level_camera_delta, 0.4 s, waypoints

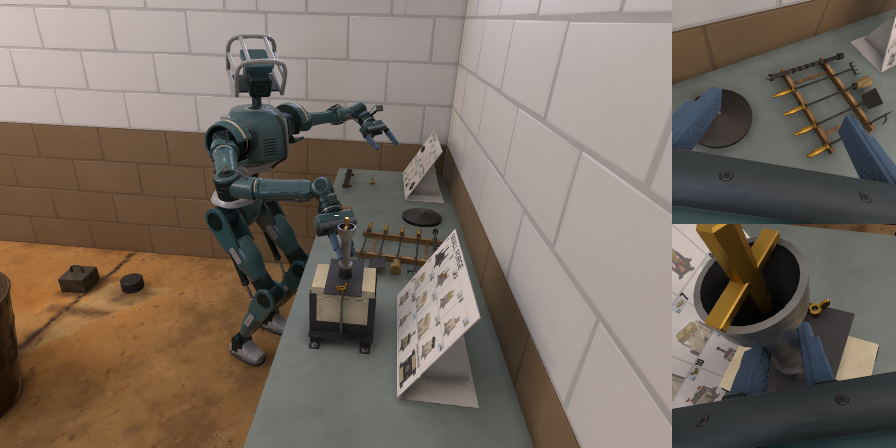R 42 580 1004, 33 60 -72, -91 0 -41, 26. L 224 485 1770, 56 55 -62, -74 0 -67, 110. Base. Camera 826, 1 44 90, 100 -2 0

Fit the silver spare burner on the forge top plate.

R500500500500500500513 L500500500501501500500 B500500500
